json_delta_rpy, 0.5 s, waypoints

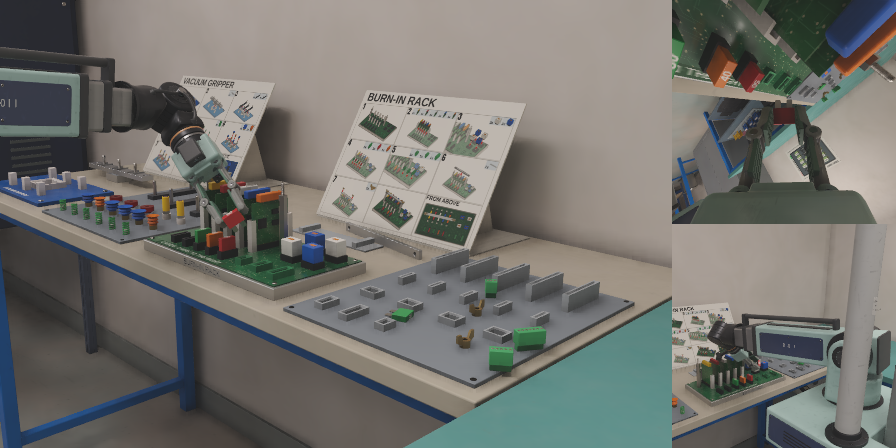R 557 -82 102, 0 -74 -67, 69 -49 54, 28. Base. Camera -149 -1077 390, 67 70 -25, 73 -69 0

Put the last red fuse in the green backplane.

{"arm": {"position": {"x": 7.7, "y": 131.0, "z": -0.5}, "rotation": {"roll": 6.1, "pitch": 30.4, "yaw": 29.4}, "grip": 0.00}, "base": {"forward": -0.2, "left": 0.0, "turn_left": 0.0}}
